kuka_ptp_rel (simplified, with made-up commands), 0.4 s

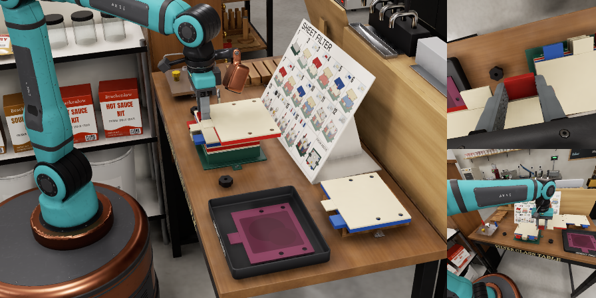R joints 53 -6 105 0 81 -43, 382 -423 171, 0 -1 -100, 18 98 -1, 35. Camera -73 -1692 897, 31 79 -52, 92 -39 -4

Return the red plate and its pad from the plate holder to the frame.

PTP_REL {A1 -8.65, A2 -5.66, A3 4.93, A4 0.45, A5 0.71, A6 8.56}
GRIP(25.4)
